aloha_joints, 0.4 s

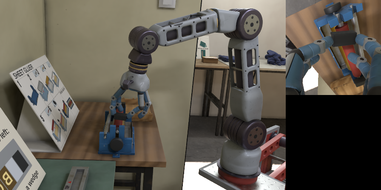R joints 17 7 99 -8 69 43, 773 -176 136, 6 -15 -99, 53 -84 16, 37, tips 18 -7 143, 18 47 150, -18 36 147, -18 -36 147. Torso joints 150. Base. Camera 1342 547 454, -63 -73 -27, -76 64 5
[0.301, 0.121, 1.723, -0.140, 1.198, 0.756, 0.30, 0.018, -0.007, 0.143, 0.018, 0.047, 0.150, -0.018, 0.036, 0.147, -0.018, -0.036, 0.147, 0.150, 0.000, 0.000, 0.000]

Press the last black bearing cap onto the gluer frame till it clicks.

[0.279, 0.146, 1.707, -0.157, 1.145, 0.462, 0.18, 0.018, 0.011, 0.133, 0.018, 0.016, 0.146, -0.018, 0.036, 0.147, -0.018, -0.036, 0.147, 0.150, 0.000, 0.000, 0.000]
